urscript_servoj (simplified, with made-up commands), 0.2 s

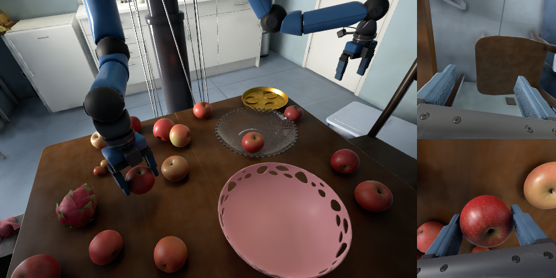R joints 2 22 74 4 -88 -28, 603 -218 89, 14 6 -99, -45 90 -1, 76. L joints 52 27 76 0 -103 -52, 393 624 137, 0 0 -100, 0 100 0, 94. Torso joints 719. Base. Camera 1023 -126 544, -74 18 -65, 29 95 -6
right: servoj([0.0336, 0.3899, 1.2914, 0.0684, -1.5423, -0.4934])
right: rq_move(50)
left: servoj([0.9162, 0.4677, 1.3292, -0.0004, -1.7972, -0.9163])
left: rq_move(0)
set_torso([0.719])
set_base([0.000, 0.000, 0.0000])

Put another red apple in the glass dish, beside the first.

right: servoj([0.0322, 0.3891, 1.2989, 0.0708, -1.5507, -0.4958])
right: rq_move(62)
left: servoj([0.9152, 0.4668, 1.3311, -0.0007, -1.7979, -0.9153])
